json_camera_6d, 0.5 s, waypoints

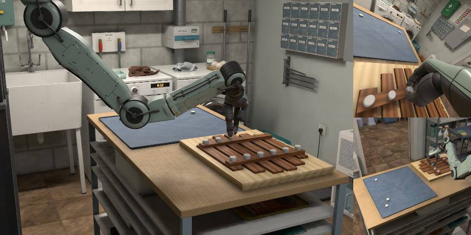R 200 47 1644, 0 96 27, 30 -26 92, 13, tips 19 39 149, 31 71 150, 8 70 150, -13 52 67. Base. Camera 568, 0 -96 -27
{"arm": {"position": [0.200, 0.047, 1.644], "rotation": [-0.954, -0.084, 0.289, 0.301, -0.257, 0.918], "gripper": 0.013, "thumb": [0.019, 0.039, 0.149], "index": [0.031, 0.071, 0.150], "middle": [0.008, 0.070, 0.150], "ring": [-0.013, 0.052, 0.067]}, "base": [0.000, 0.000, 0.000]}

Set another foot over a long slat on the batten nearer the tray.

{"arm": {"position": [0.199, 0.050, 1.646], "rotation": [-0.954, -0.080, 0.291, 0.301, -0.255, 0.919], "gripper": 0.000, "thumb": [0.020, 0.049, 0.145], "index": [0.030, 0.066, 0.148], "middle": [0.008, 0.065, 0.147], "ring": [-0.013, 0.051, 0.068]}, "base": [0.000, 0.000, 0.000]}
